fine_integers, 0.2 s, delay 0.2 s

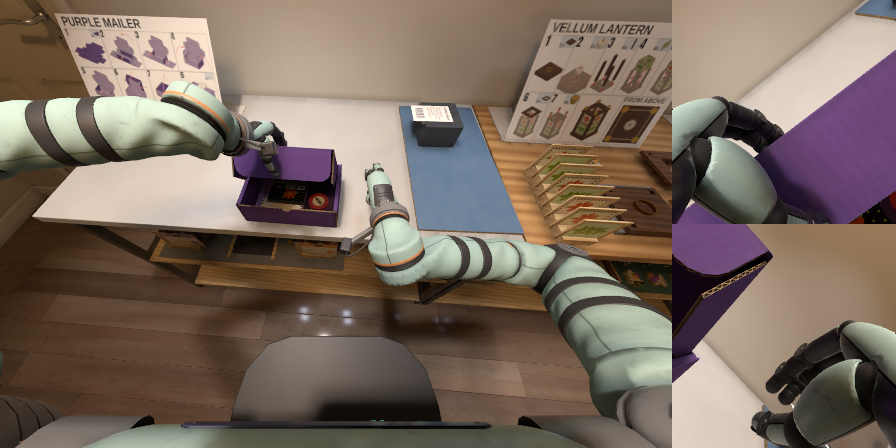R 484 -74 920, 67 1 -74, 74 5 67, 16, tips 13 25 104, 18 53 105, 4 54 105. L 521 120 959, 7 -21 -98, -99 8 -9, 54, tips 13 -6 105, 18 -72 105, 4 -73 105. Base. Head 0 49. Camera 165 0 1296, 51 0 -86, 0 -100 0
48378,-7381,92013,17407,18311,6851,1619,1311,2461,10423,1770,5312,10544,365,5368,10518,52115,11997,95871,20505,-22443,3121,5366,1326,-609,10458,1803,-7211,10539,371,-7258,10519,0,0,0,11,8488

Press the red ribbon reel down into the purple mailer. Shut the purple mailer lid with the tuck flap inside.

50433,-10525,92218,17877,16467,7303,1642,1304,2406,10467,1769,5334,10494,366,5383,10524,50777,12061,93726,20706,-23002,4482,3984,1318,-1159,10458,1803,-6915,10539,271,-7039,10523,3,-1,0,6,8486
